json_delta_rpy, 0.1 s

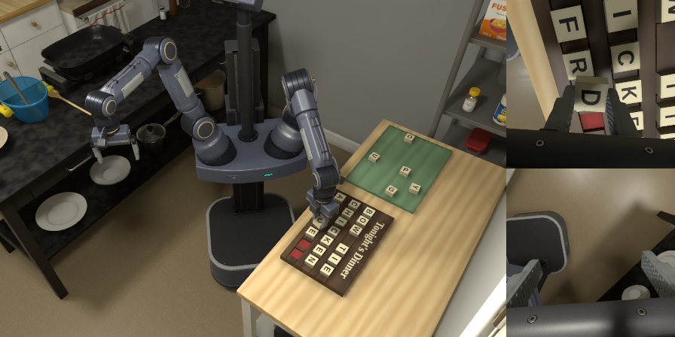R 312 -466 298, 0 0 -100, 0 -100 0, 110. L 502 193 85, 0 1 -100, 86 51 0, 33. Base. Camera 1422 -132 1338, -69 7 -72, 12 99 -2

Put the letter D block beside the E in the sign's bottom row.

{"left": {"position": {"x": 11.1, "y": -16.4, "z": -5.5}, "rotation": {"roll": 0.2, "pitch": -0.4, "yaw": 3.9}, "grip": 0.22}}
